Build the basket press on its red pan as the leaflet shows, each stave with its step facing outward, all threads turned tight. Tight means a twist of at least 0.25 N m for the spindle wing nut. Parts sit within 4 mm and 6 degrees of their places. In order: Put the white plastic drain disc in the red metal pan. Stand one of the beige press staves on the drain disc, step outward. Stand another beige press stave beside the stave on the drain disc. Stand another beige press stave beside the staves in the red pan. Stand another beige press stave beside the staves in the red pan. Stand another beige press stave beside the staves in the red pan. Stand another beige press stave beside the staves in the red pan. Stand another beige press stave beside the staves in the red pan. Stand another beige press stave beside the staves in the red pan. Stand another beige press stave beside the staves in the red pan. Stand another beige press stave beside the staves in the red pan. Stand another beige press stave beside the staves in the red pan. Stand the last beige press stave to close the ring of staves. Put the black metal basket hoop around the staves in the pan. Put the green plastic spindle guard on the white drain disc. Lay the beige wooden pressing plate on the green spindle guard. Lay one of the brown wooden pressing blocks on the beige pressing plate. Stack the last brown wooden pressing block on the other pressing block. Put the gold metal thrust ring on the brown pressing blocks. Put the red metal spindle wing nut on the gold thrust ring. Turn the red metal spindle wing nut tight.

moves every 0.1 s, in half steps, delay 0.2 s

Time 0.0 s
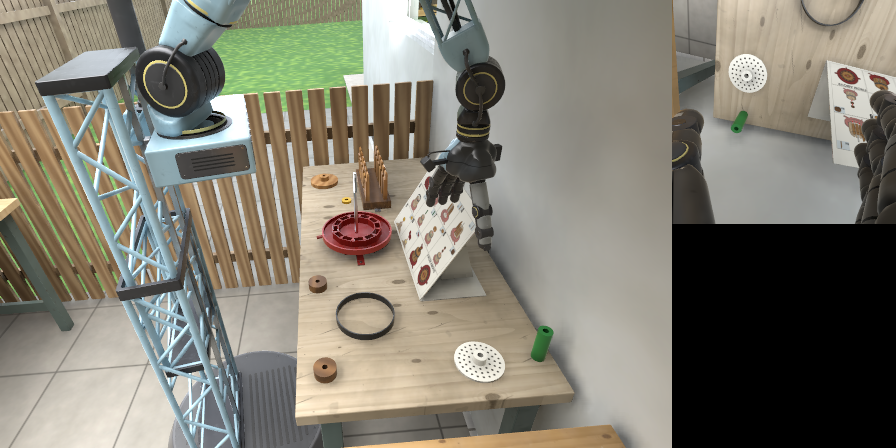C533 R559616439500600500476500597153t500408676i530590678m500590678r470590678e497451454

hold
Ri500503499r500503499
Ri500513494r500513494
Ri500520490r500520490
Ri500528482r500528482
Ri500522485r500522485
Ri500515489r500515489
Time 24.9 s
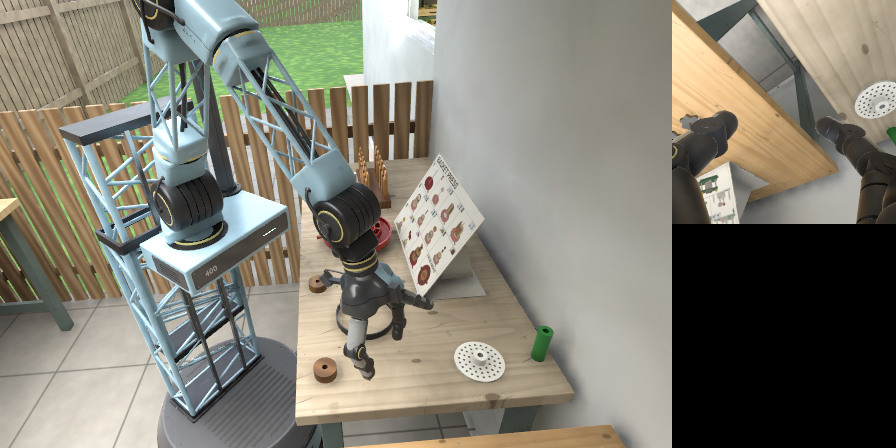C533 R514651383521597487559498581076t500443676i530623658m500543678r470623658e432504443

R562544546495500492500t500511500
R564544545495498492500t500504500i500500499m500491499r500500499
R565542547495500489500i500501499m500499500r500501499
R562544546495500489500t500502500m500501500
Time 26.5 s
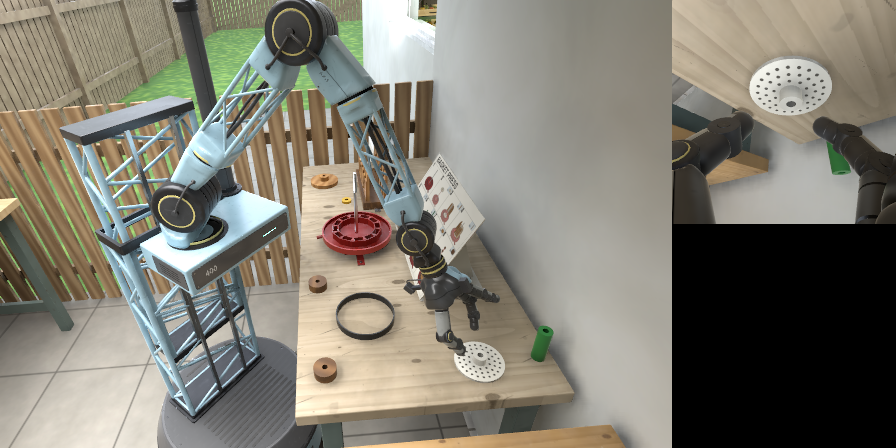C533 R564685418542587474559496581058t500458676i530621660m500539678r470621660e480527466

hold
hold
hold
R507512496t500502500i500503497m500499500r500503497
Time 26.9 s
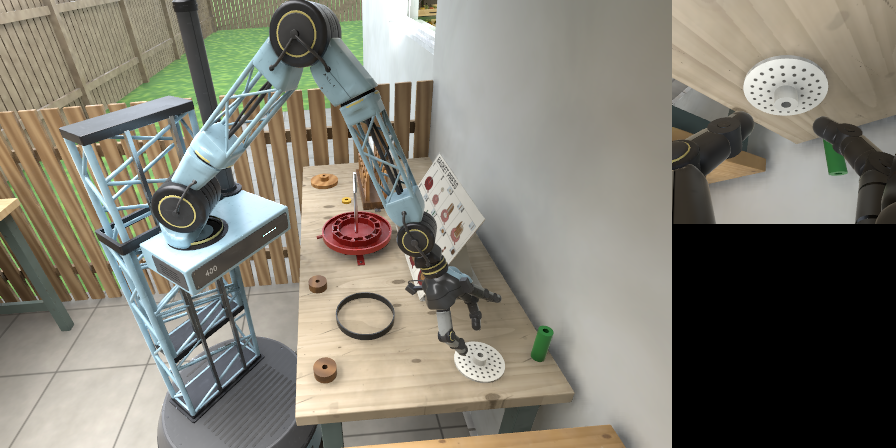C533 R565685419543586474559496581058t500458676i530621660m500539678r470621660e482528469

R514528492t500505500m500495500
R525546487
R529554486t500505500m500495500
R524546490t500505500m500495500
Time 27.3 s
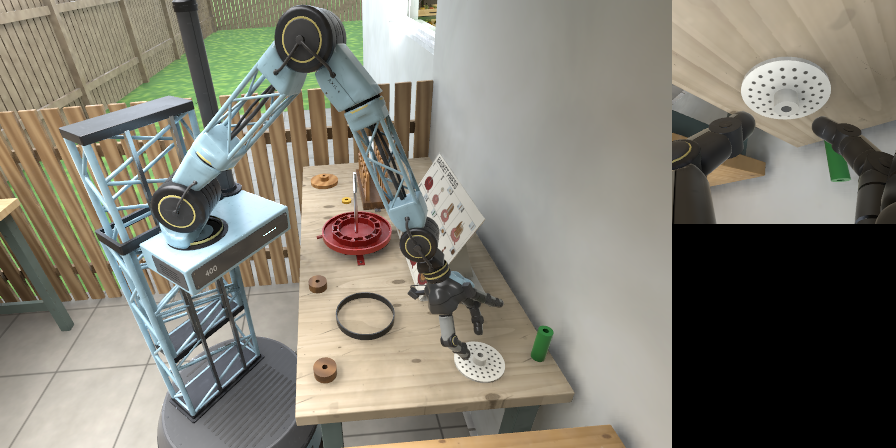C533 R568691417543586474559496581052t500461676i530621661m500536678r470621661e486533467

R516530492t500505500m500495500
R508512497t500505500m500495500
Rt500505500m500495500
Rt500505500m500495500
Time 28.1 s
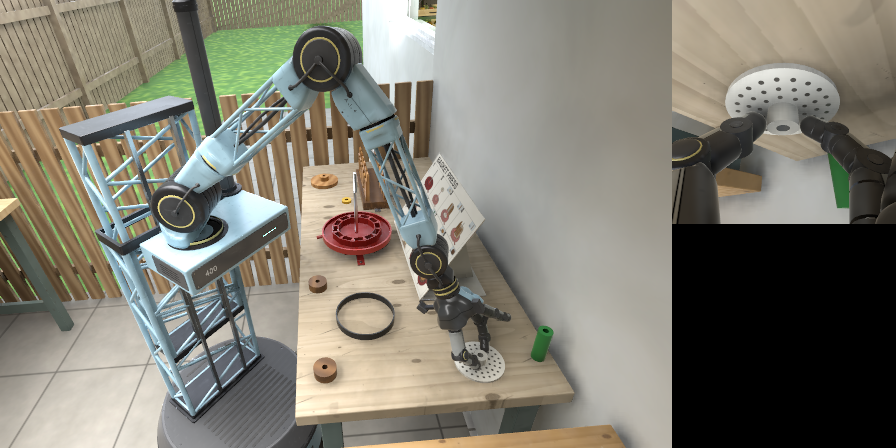C533 R572698416543586474559496581031t500471676i530620661m500526678r470620661e492539465

Rt500501500m500499500
Rt500505498i500503497m500492497r500503497
Rt500510496i500499501m500483494r500499501
Rt500514495i500495504m500478492r500495504
Ri500493505r500493505
Rt500514495i500492506r500492506
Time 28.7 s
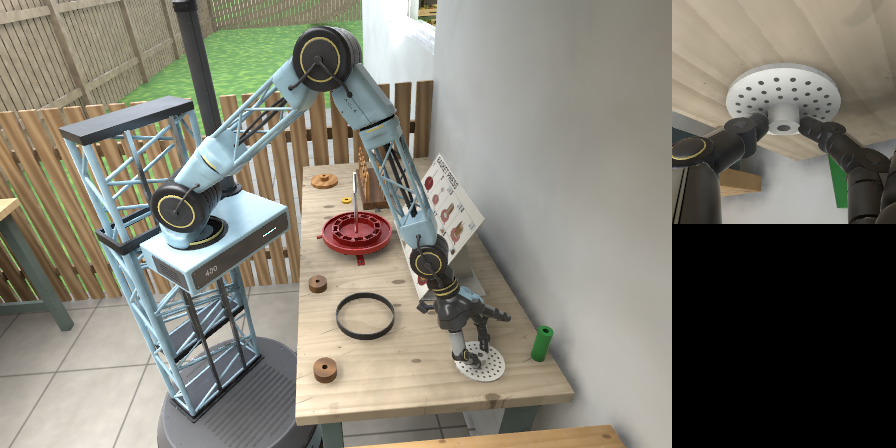C533 R572698416543586474559496581026t500474676i530619662m500523677r470619662e492539465

Ri500492506r500492506
Ri500492505r500492505
Ri500495503r500495503
hold
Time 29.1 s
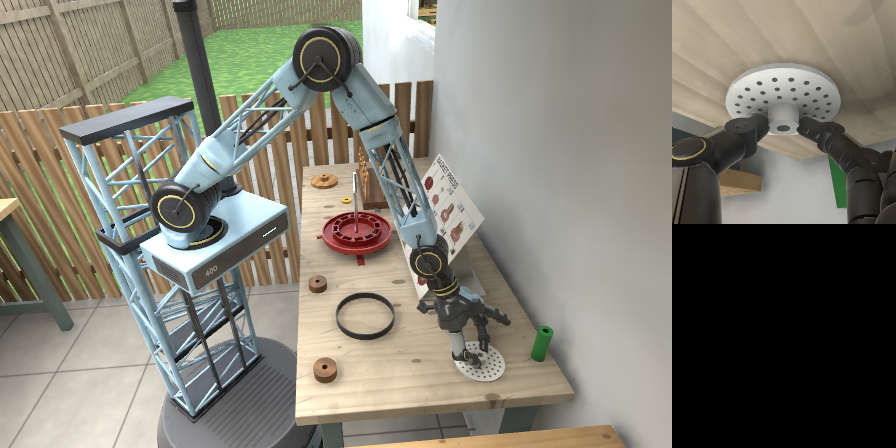C533 R572698416543586474559496581025t500474676i530612668m500522677r470612668e492539465

Ri500496502r500496502
hold
Ri500495503r500495503e502500503
Ri500496502r500496502e503502508
Re504502510
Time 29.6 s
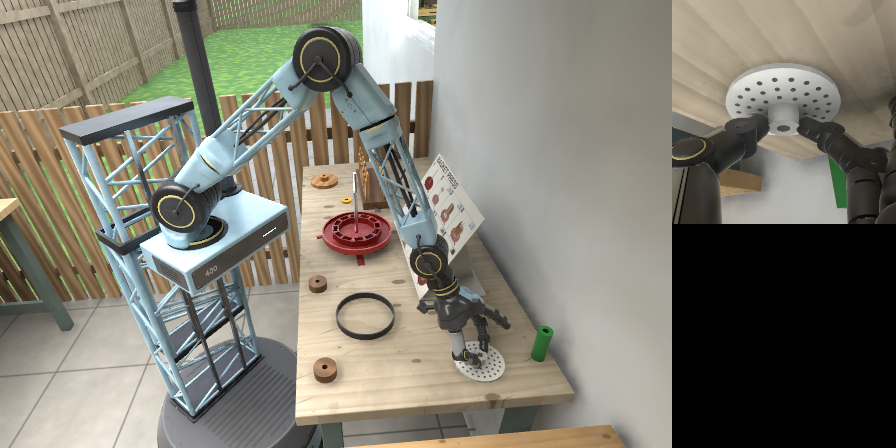C533 R572698416543586474559496581025t500474676i530603672m500522677r470603672e492539465

Re504502510
Ri500498501r500498501e502502511
Re502504511
Re503502512
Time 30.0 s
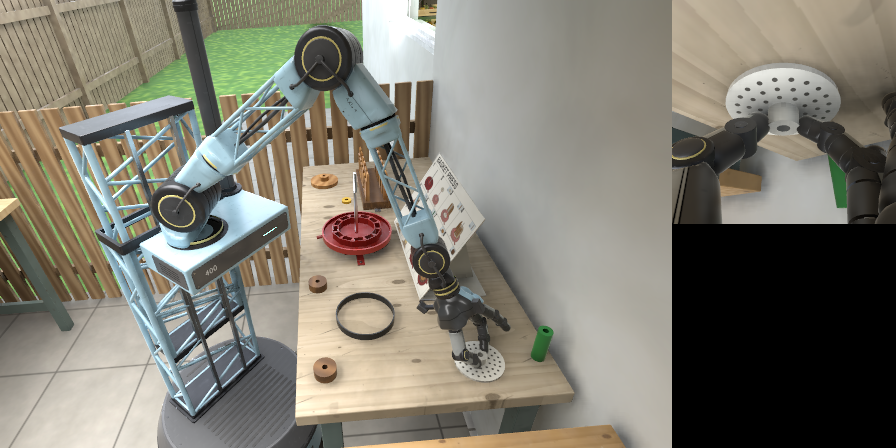C533 R572698416543586474559496581025t500474676i530599675m500522677r470599675e492539467

Re504502514
Re504504514
Re504504514
Re505504516
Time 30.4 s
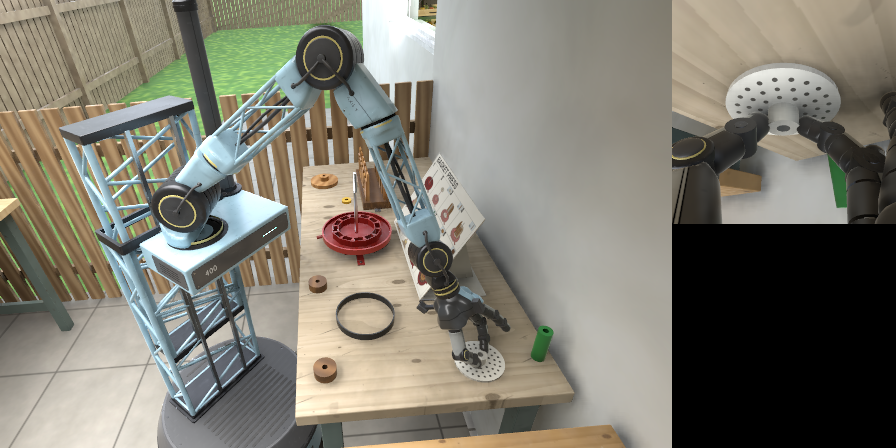C533 R572698416543586473559496581025t500474676i530598675m500522677r470598675e493540469

Re504504518
R500500500e504506518
Re504506521
R500490500e498496515
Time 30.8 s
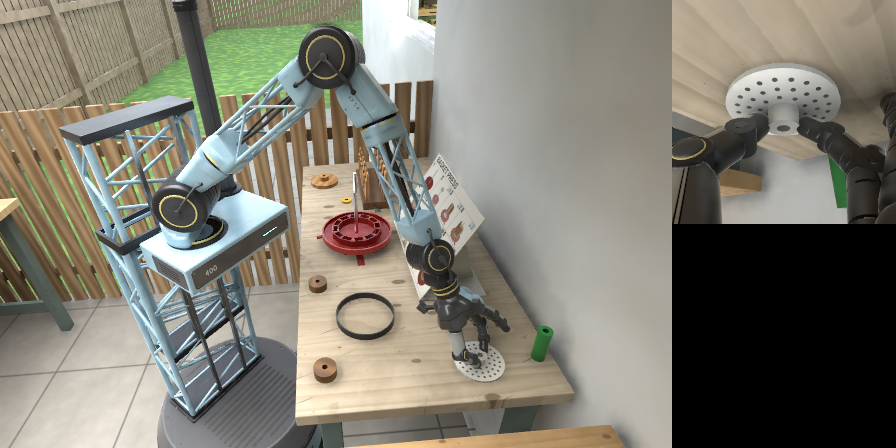C533 R572698415543586473559496581025t500474676i530598675m500522677r470598675e494541473

R498468501501500502500e479474492
R496440500e456450466
R494420501500502500500
R493410504
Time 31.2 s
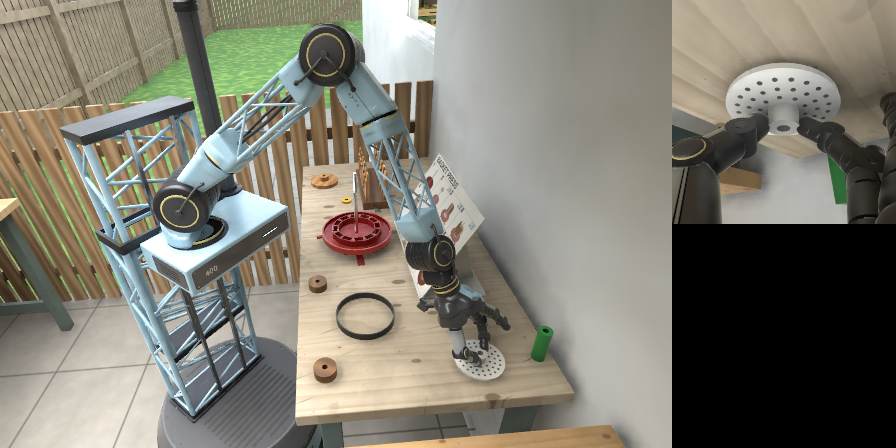C533 R572694416542587474559496581025t500474675i530598675m500522677r470598675e490536472

R485398510502504499500e407424426
R472386512502506499500
R455384523501508502500
R441392530501510502500
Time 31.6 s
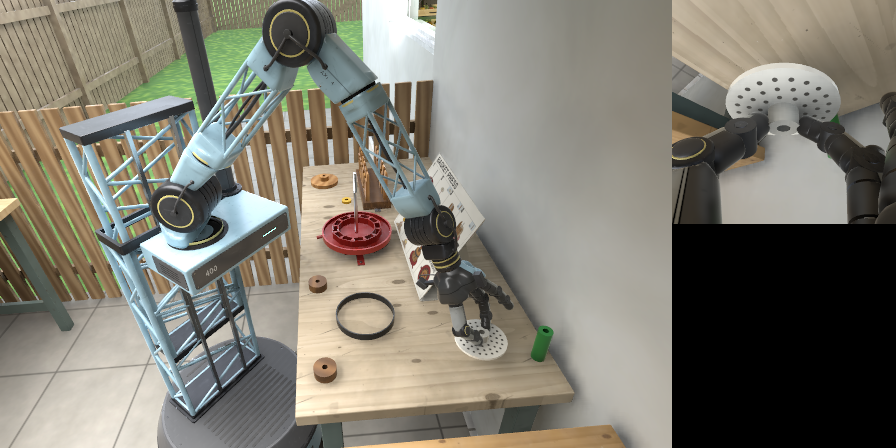C533 R570676416542586473560496580025t500474675i530598675m500522677r470598675e477524463

R426408539501510502500
R412424548501510502500
R398446552501510502500
R391464556501510502500
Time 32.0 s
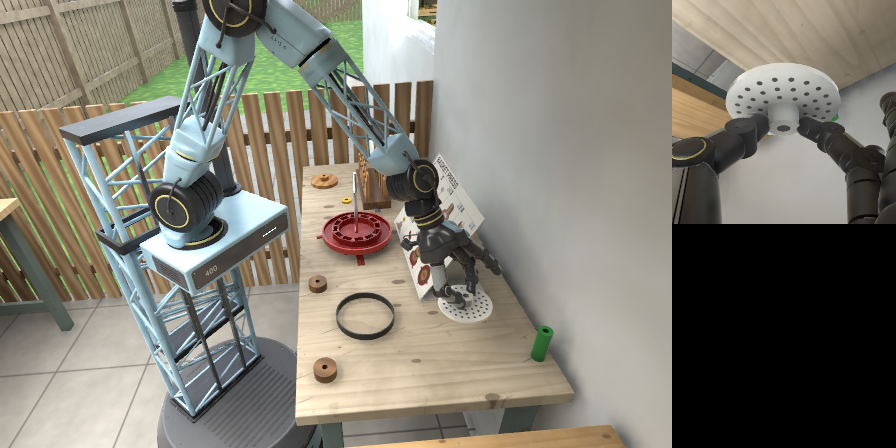C533 R555651424540586470566496575025t500474675i530598675m500522677r470598675e448506463

R389474560501510502500
R392476565501512502500
R400476574501512502500
R410474587499510503500
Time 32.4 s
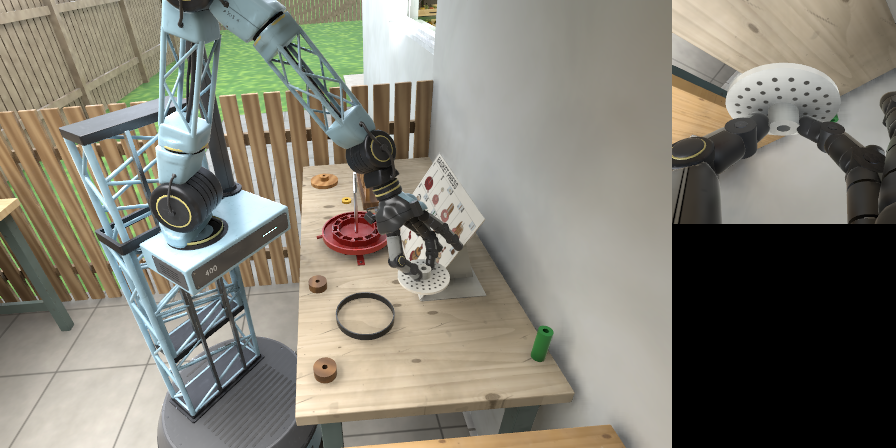C533 R532643436539586467571495570025t500474675i530598675m500522677r470598675e426498472

R425472599500510504500
R438472609502510503500
R457470616502510503500
R469470621501510502500
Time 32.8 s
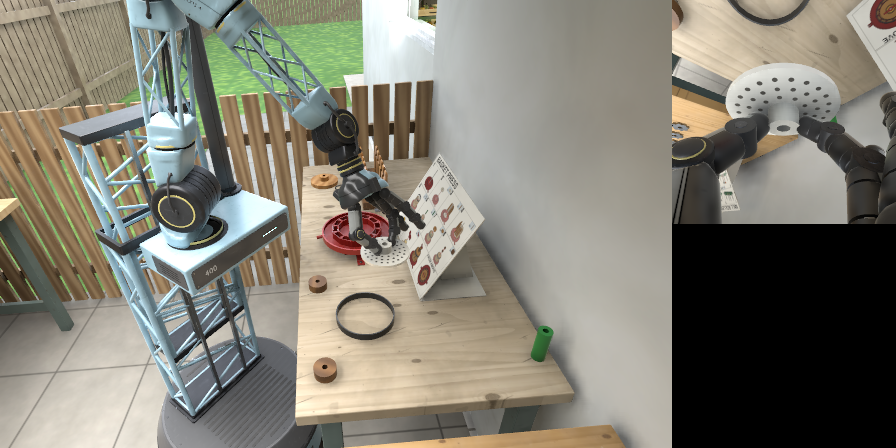C533 R516638452536586464576495565025t500474675i530598675m500522677r470598675e411495477

R481470625501512502500
R487468626502512503500
R489468627502510503500
R487468626501510502500
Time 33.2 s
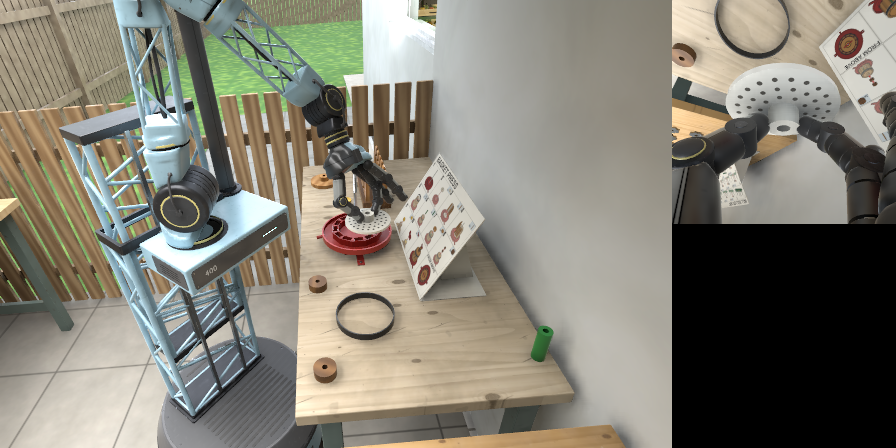C533 R509631477534586461581495559025t500474675i530598675m500522677r470598675e403494480

R487470626501510502500
R488470628502510503500
R488474628502510503500
R488480628501508502500
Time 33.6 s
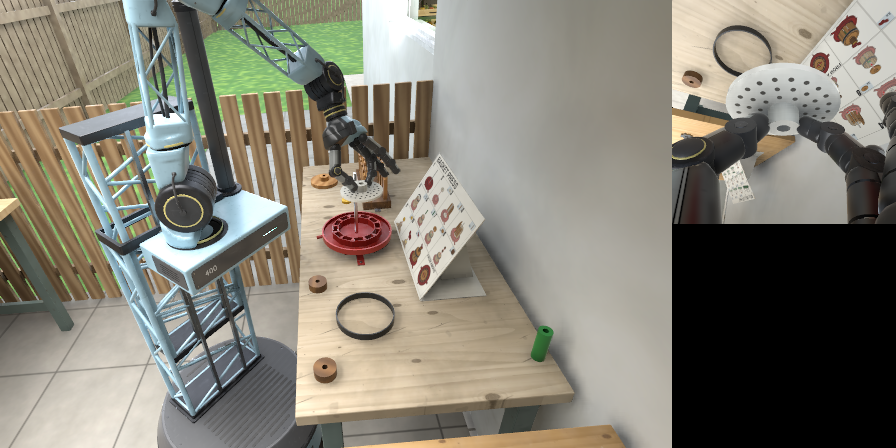C533 R506623503531586459585495552025t500474675i530598675m500522677r470598675e407495483

R487492626501508502500
R487502623501510502500e584520537
R489520603501508502500e589524534
R493540572501506502500
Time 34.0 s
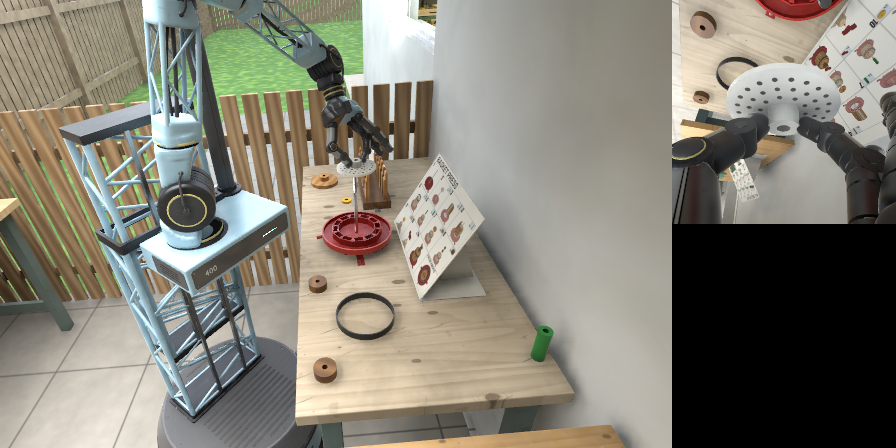C533 R503619530527586457588495546025t500474675i530598675m500522677r470598675e418497489

R493544542501504502500
R496536519500504500500
R499520506
R500508500
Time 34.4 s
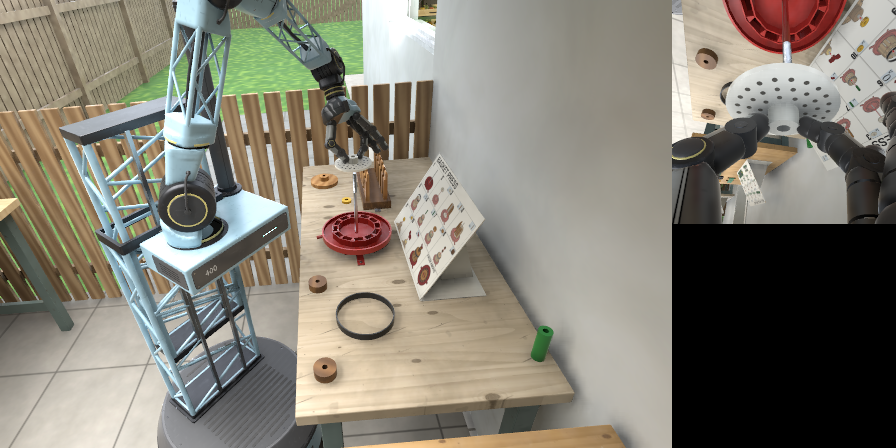C533 R501626548524586456591496541025t500474675i530598675m500522677r470598675e436502497

hold
hold
hold
R502508503
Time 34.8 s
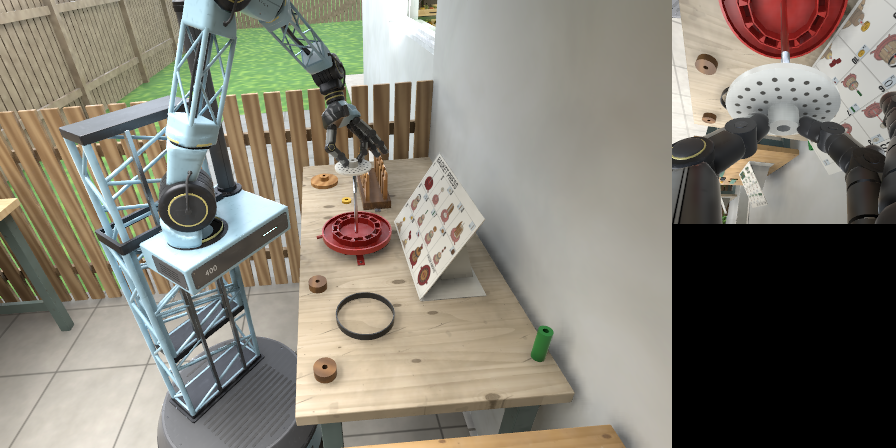C533 R501628548524586455591496541025t500474675i530598675m500522677r470598675e436502497

R505518504
R505524504
R501526502
R499528498
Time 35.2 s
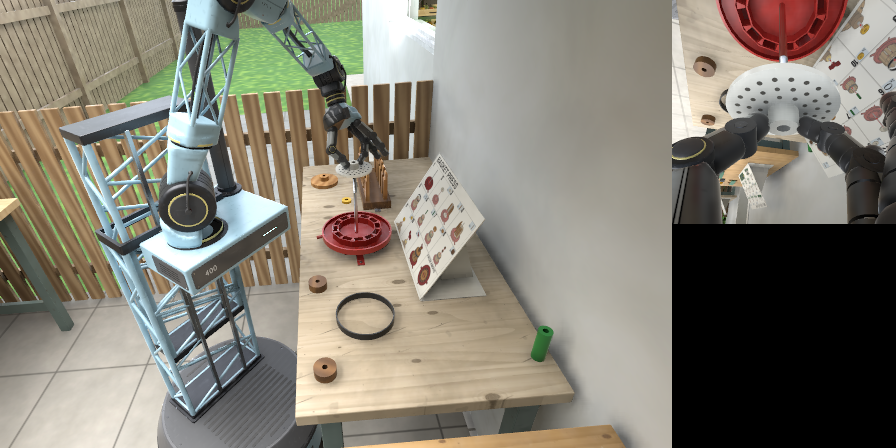C533 R502631548524586456591496541025t500474675i530598675m500522677r470598675e438503498

R499536498
R500556500
R500576500
R498592501
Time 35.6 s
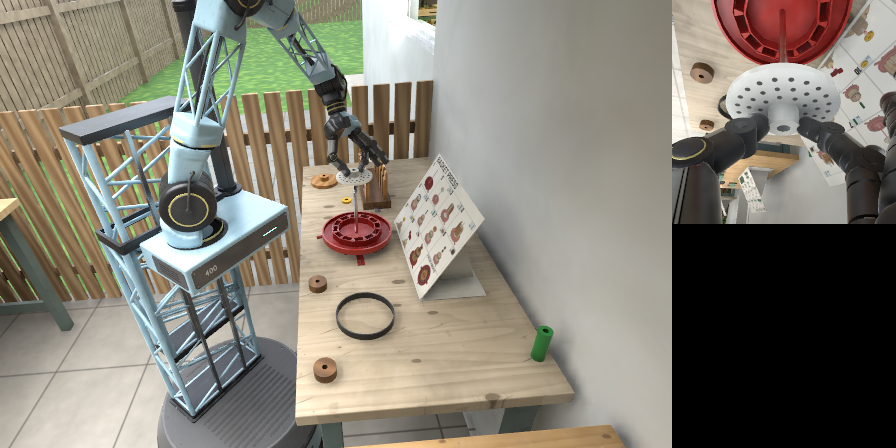C533 R502638548524586455591496540025t500474675i530598675m500522677r470598675e442505500

R497600499
R497604499
R498604501
R498604501
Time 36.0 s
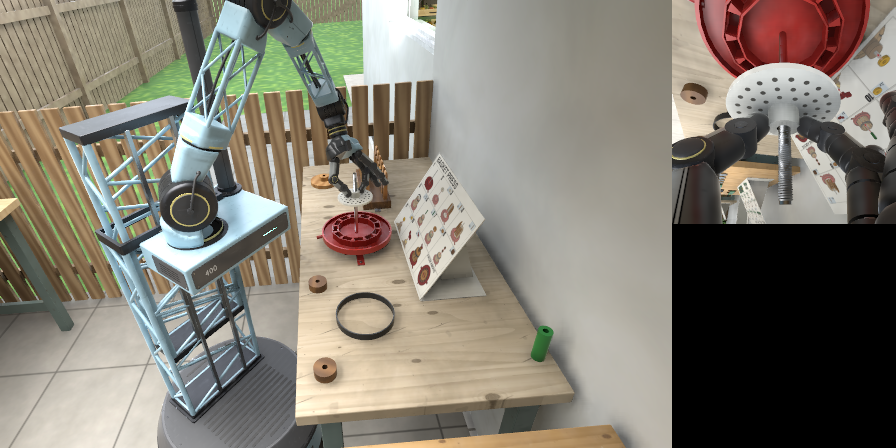C533 R502659548524586455591496540025t500475675i530598675m500522677r470598675e453512507

R497600499e558556540
R497588499
R498572501
R498550501
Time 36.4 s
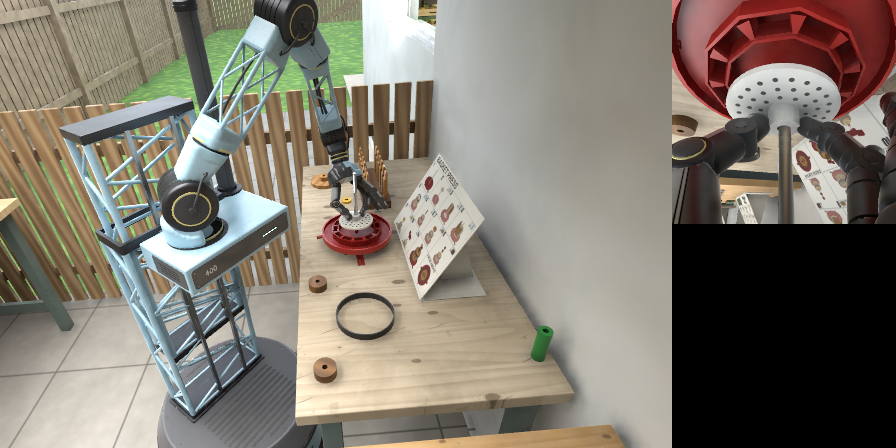C533 R502681548524586455591496540025t500475675i530598675m500523677r470598675e466524517

R497534499
R497516499
hold
hold
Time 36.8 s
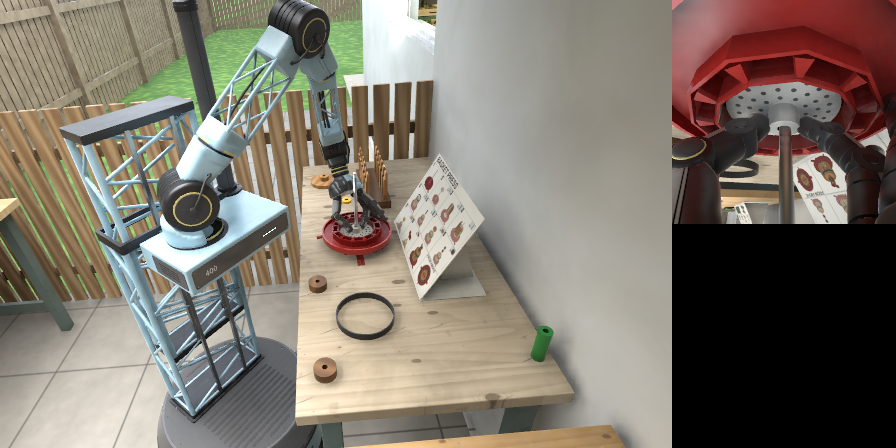C533 R502691548524586455591496541025t500475675i530598675m500523677r470598675e472531523

Rt500507498i500499500m500489497r500499500
R500506500t500500501i500499500m500499500r500499500
Rt500499500i500501500m500501500r500501500
Ri500501500r500501500
R500504500t500498500
R501498502t500497501m500500499
R501474502t500493501i500501499m500504500r500501499
R501444502t500490501i500513492m500507500r500513492
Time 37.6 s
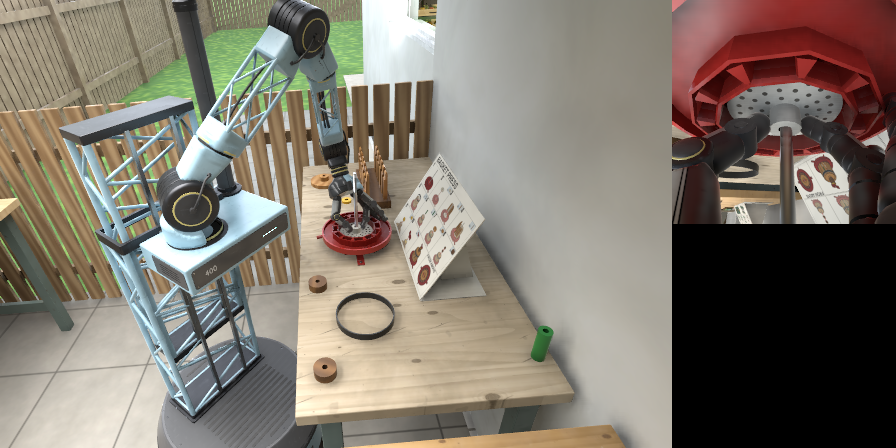C533 R502691548524586455591496541028t500475675i530598675m500526678r470598675e473531523

R498408504506504501500i500516490r500516490
R494386513509508504500t500496500i500516490m500503500r500516490
R483384537518512506500t500499500i500515489r500515489
R470400566523514507500i500511491r500511491
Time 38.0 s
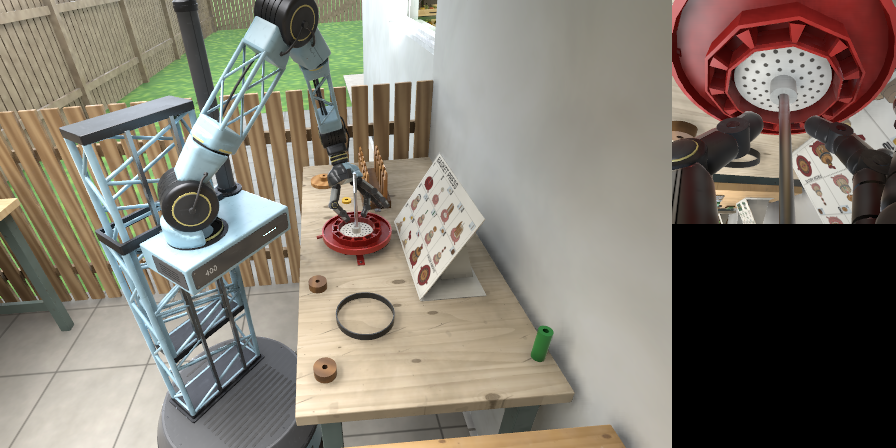C533 R502677549523588457592495539042t500466676i530610668m500532678r470610668e467524517

R467438594524516509500i500508493r500508493e479480478
R473474616527516509500
R504496624526518507500
R534498623528518506500i500501499r500501499
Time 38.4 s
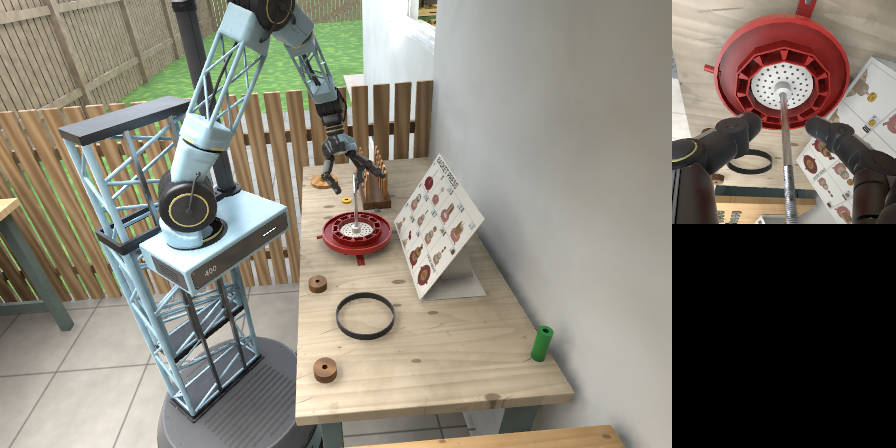C533 R496659565515594471596493529043t500466676i530623658m500532678r470623658e456513508

R560500616529516505500
R575500604528514504500
R572500585524514501500e549538507
R559500565521512499500
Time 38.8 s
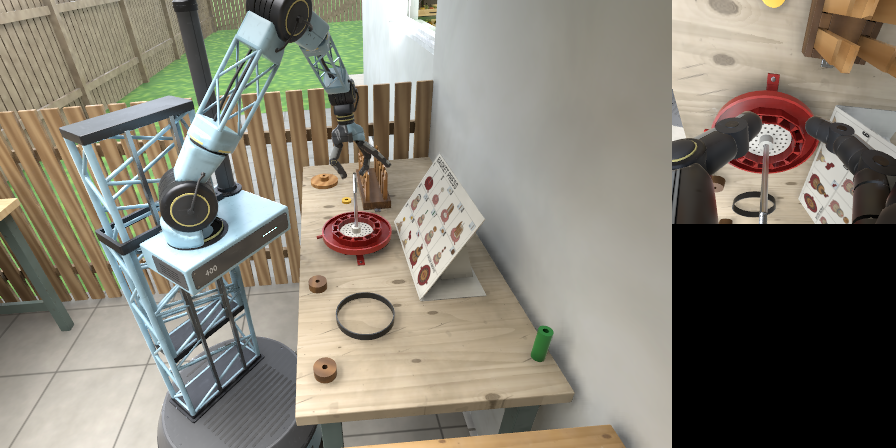C533 R504659591509599488599493515043t500466676i530624657m500532678r470624657e464520513

R540498541516506499500
R523498526509504499500
R512500511506502499500
hold
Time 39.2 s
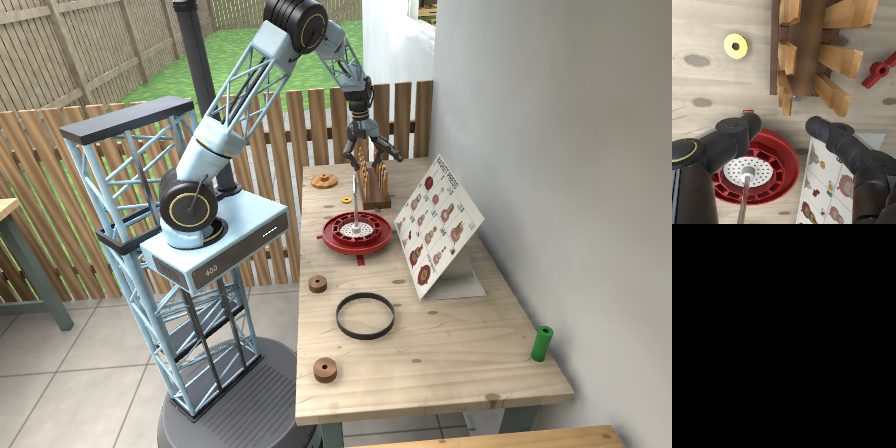C533 R515659604508600499599493507043t500466676i530624657m500532678r470624657e472527515

hold
R500498500500500500500
hold
hold
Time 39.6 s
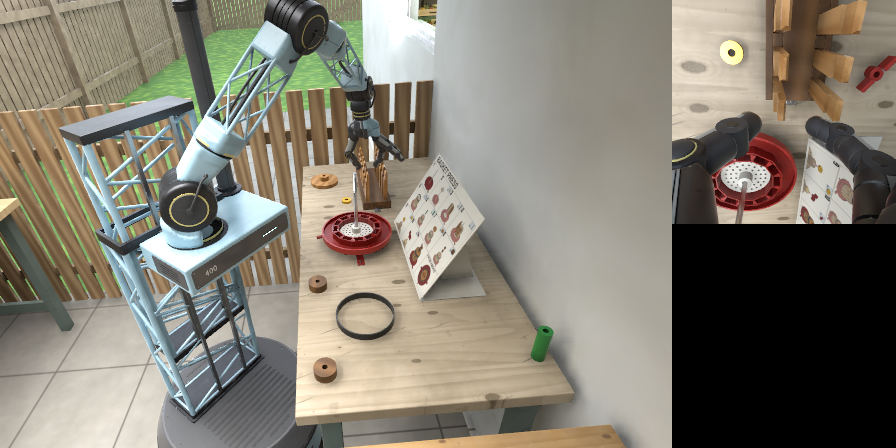C533 R516659605508600501599492507043t500466676i530624657m500532678r470624657e472527514

R499500498
R501500497 B500500501
R504500495 B499500502
R506500494 B499500504
R506500494500502500500 B499500506
R508498490 B498500508
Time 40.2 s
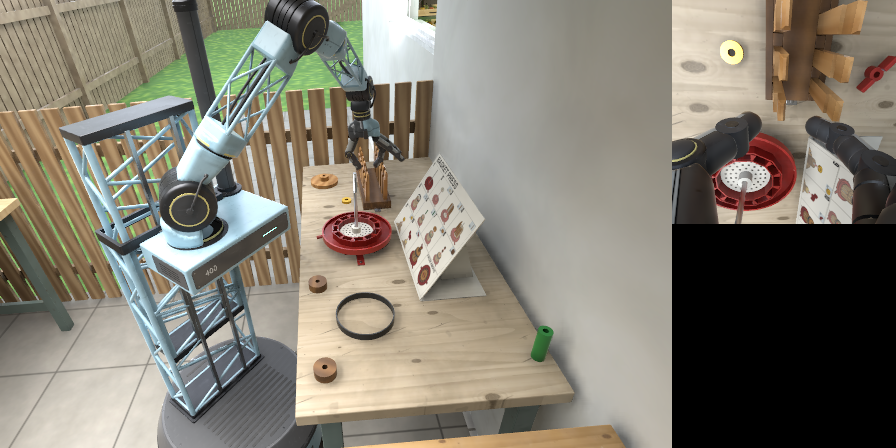C533 R516659605508600501599492507043t500466676i530624657m500532678r470624657e473527515

R512498488500502500500 B497500510
R514498485500502500500 B497500511
R518500480500504500500 B497500513
R524500474500504500500 B496500514
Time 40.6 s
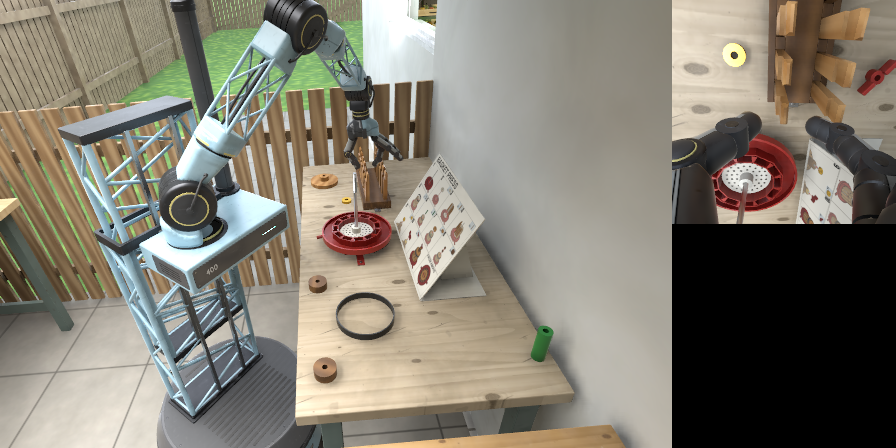C533 R514659607508600501599492509043t500466676i530624657m500532678r470624657e471527516

R526500474500506500500 B496500515
R529500470500506500500 B496500516
R532500467500506500500 B495500518
R535500464500506500500 B495500519
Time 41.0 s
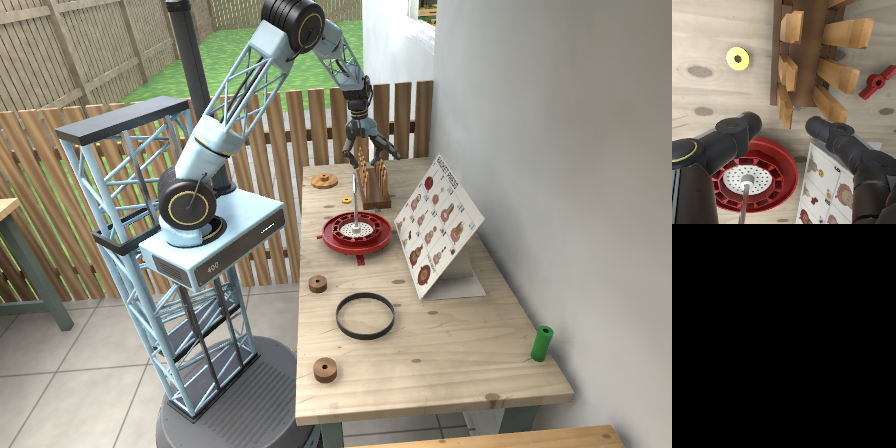C533 R513659608508600501599492509043t500466676i530624657m500532678r470624657e470527518

R536498464499506498500 B495500521
R541498460499508498500e510500475 B494500521
R542498458500508500500e513500472 B494500522
R543500454500508500500e512498473 B494500523
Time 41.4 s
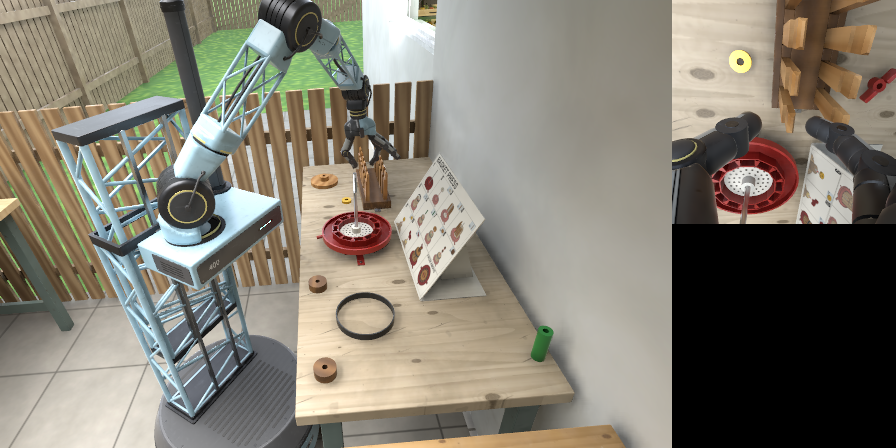C533 R512659609508600501599492511043t500466676i530624657m500532678r470624657e468526520

R546500454500508500500 B494500524
R546500453500508500500 B494500524
R550498451500510500500 B493500524
R552500449500510500500 B493500524
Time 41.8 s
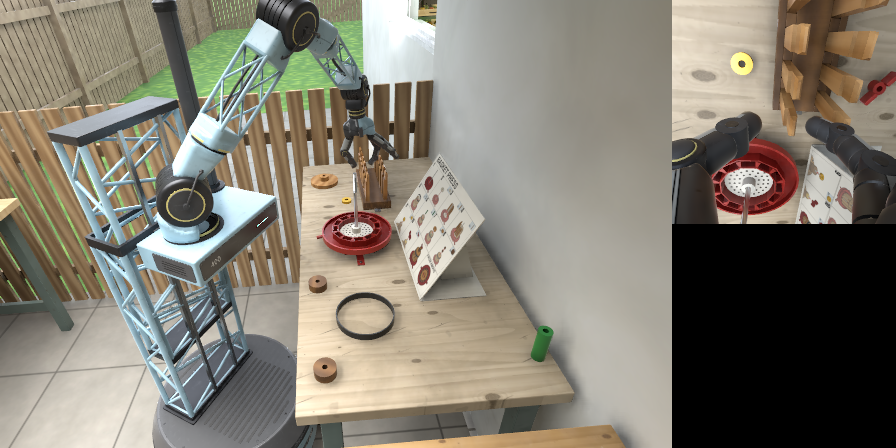C533 R511659610508600501599492511043t500466676i530624657m500532678r470624657e466526522

R550500449500510500500 B493500525
R550500448500510500500 B494500525
R550500450500510500500 B494500525
R550500450499510498500 B494500525
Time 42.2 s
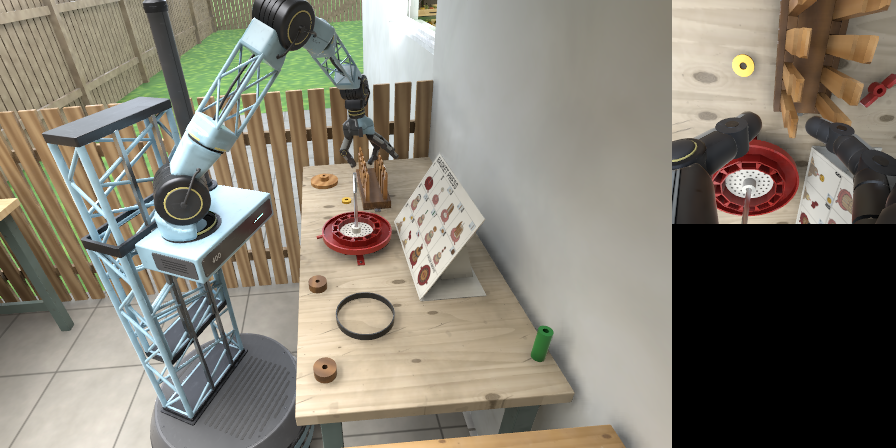C533 R511659610507600501599492511043t500466676i530624657m500532678r470624657e463526523

R551500449499510498500 B493500524
R551498448500508500500 B493500523
R550498448500508500500e518502469 B494500523
R549500451500510500500 B494500523
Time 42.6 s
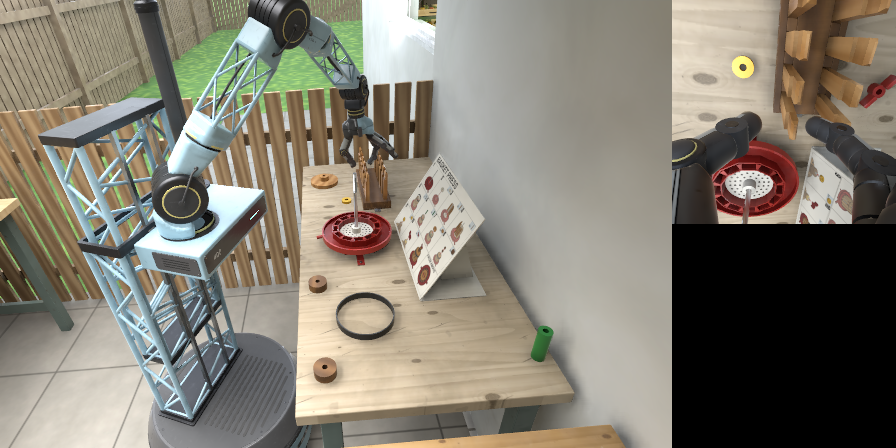C533 R511659611508600501599492511043t500466676i530624657m500532678r470624657e461525525

R548502452500510500500 B494500522
R545500454500508500500 B495500521
R544498455500508500500 B495500519
R544498456500508500500 B495500518
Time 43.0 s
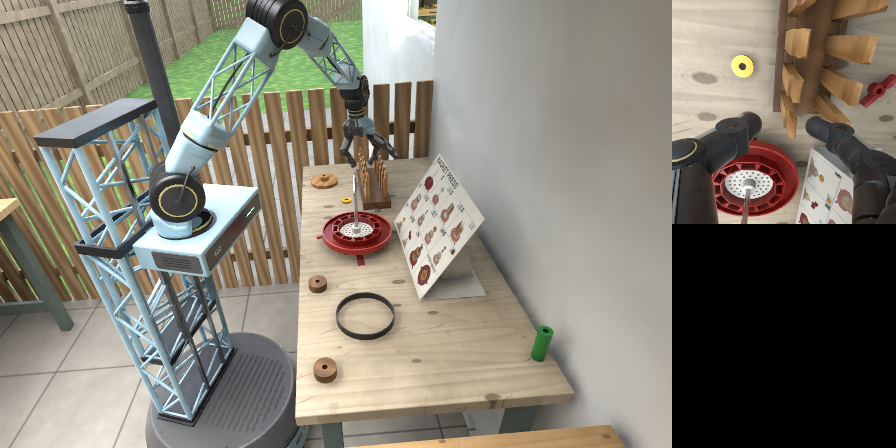C533 R511659611508600502599492511043t500466676i530624657m500532678r470624657e459525525

R539498459500508500500 B495500517
R538500462498508500500 B496500516
R535502465498508500500 B496500515
R531500467500506498500 B496500514
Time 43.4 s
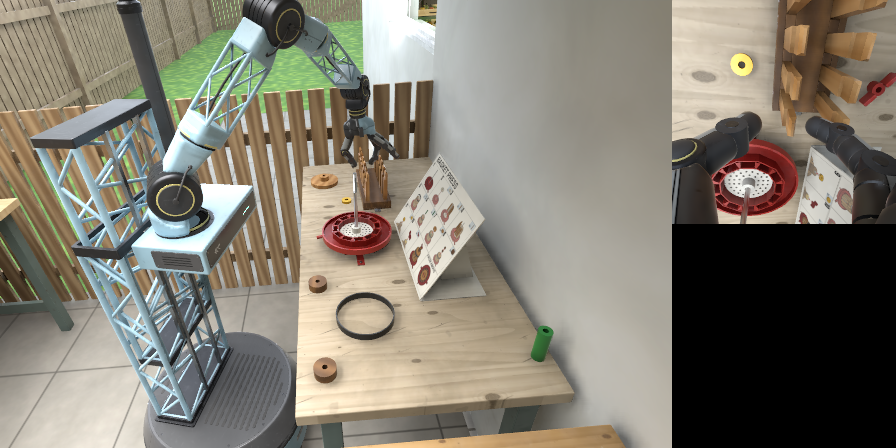C533 R512659610508600502599492511043t500466676i530624657m500532678r470624657e458525526

R528498468500506498500 B497500512
R526498470500506500500 B498500510
R525502475 B498500508
R521500477500504500500 B498500506
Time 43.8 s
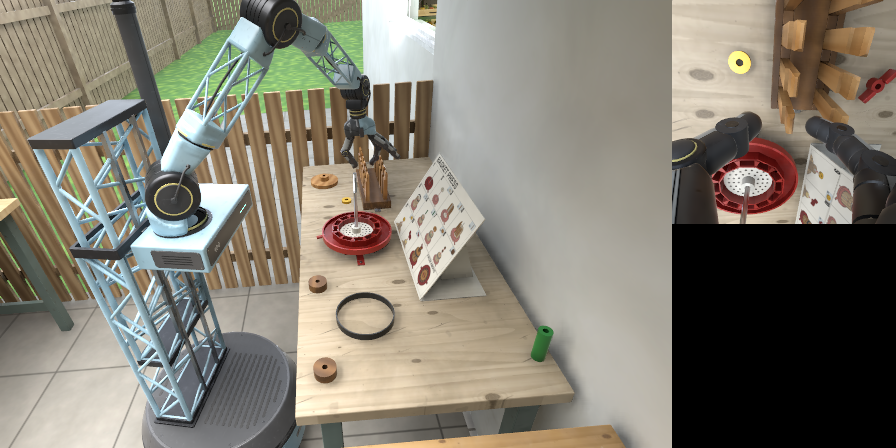C533 R512659609508600501599492510043t500466676i530624657m500532678r470624657e456525527

R515498479 B498500505
R511500486500502500500 B499500504
R510502490500502500500
R508500490500502500500e506502492
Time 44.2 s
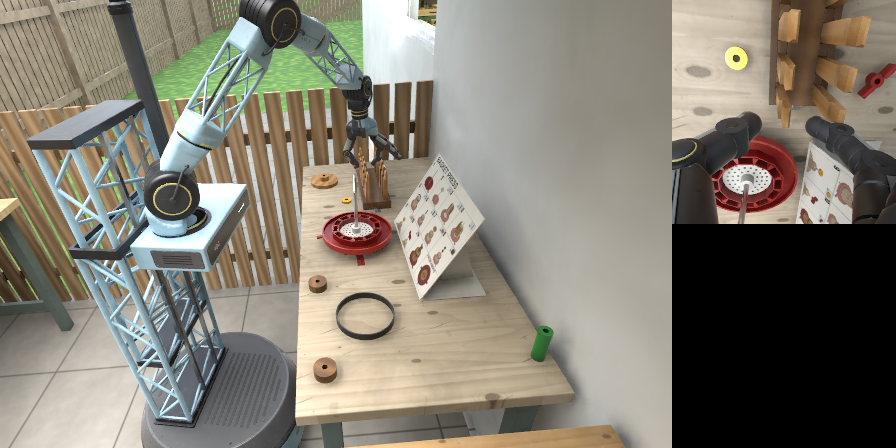C533 R514659607508600501599492509043t500466676i530624657m500532678r470624657e456525526

R508498490500502500500e506502490
hold
R500500500
hold
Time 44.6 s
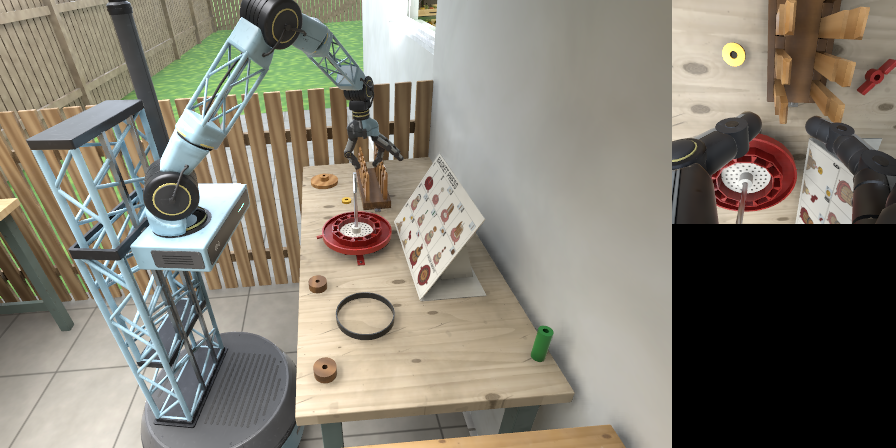C533 R515659605508600501599492508043t500466676i530624657m500532678r470624657e456525525

hold
R500510498
R500524498t500504500m500497500
R502538498m500496500
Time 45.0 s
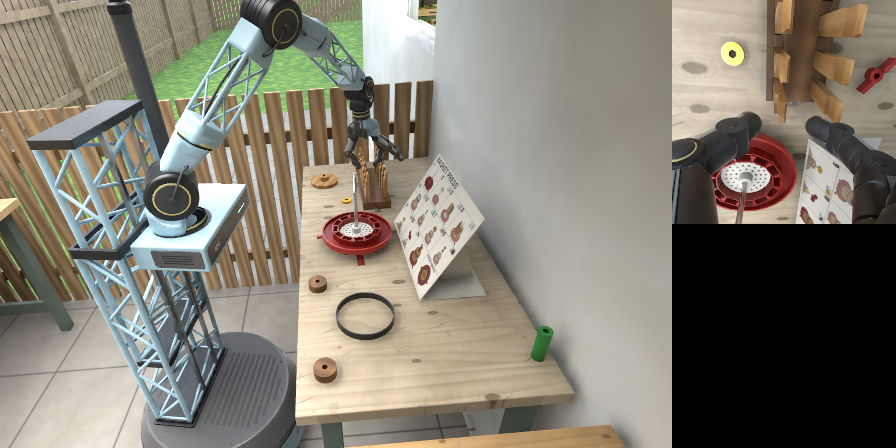C533 R515659605508600501599492508043t500466676i530624657m500532678r470624657e456525525

R504544498t500504500m500496500
R502538498t500504500m500496500
R502524498t500504500m500496500
R502510498t500504500m500496500
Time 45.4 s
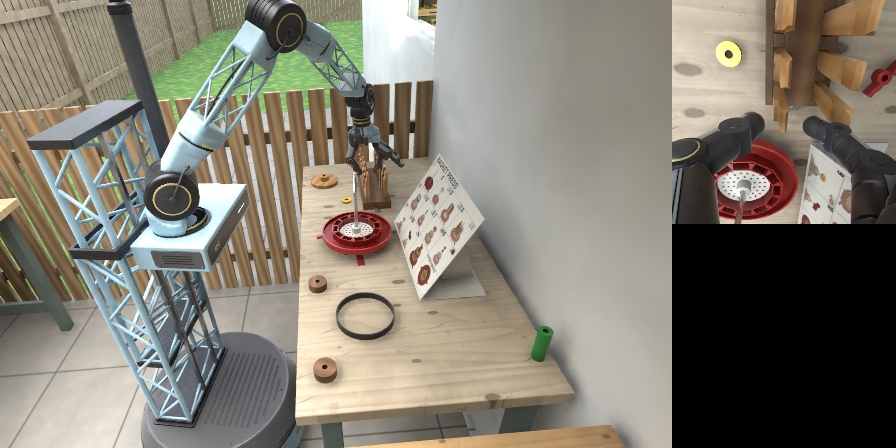C533 R516666605508600501599492508036t500469676i530624657m500529678r470624657e459528527

R500502498t500504500m500496500
Rt500504500m500496500
Rt500504500m500496500
Rt500504500m500496500
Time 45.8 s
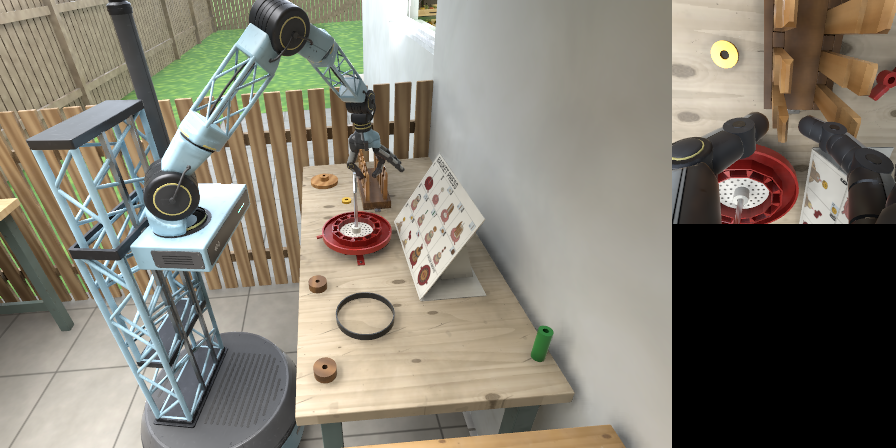C533 R516670605508600501599492508028t500473676i530624657m500524678r470624657e460530528

Rt500504500m500496500
Rt500504500m500496500
Rt500504500m500496500
Rt500504500m500496500
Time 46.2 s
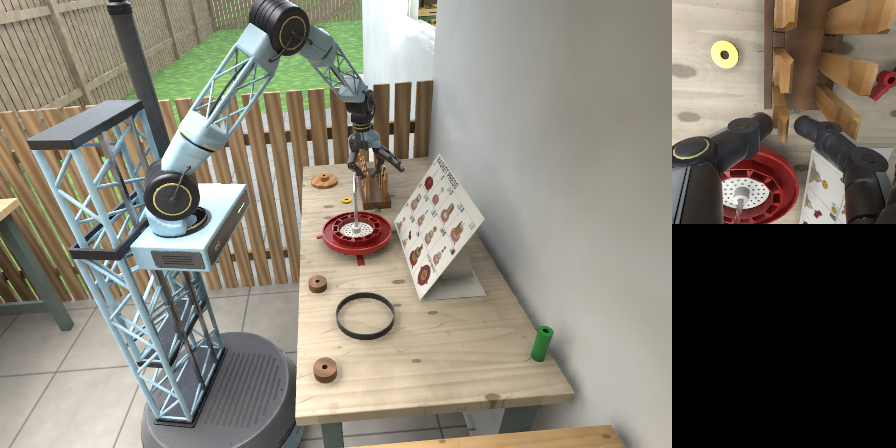C533 R516669605508600501599492508019t500478675i530624657m500520678r470624657e460530528

Rt500504500m500496500
Rt500504500m500496500
Rt500504500m500496500
Rt500504500m500496500
